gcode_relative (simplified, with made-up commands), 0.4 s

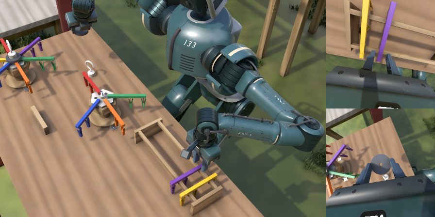R 346 -360 978, -9 -51 -85, -98 17 0, 52. L 303 373 873, 0 0 -100, -2 -100 0, 32. Base. Camera 809 874 1892, -39 -55 -74, -82 57 1

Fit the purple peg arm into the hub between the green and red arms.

T1 G91 G1 X0.0 Y0.0 Z0.0 A0.0 B0.0 C0.0 S42.4
T2 G91 G1 X0.1 Y-0.2 Z-8.7 A0.0 B0.0 C0.0 S19.9
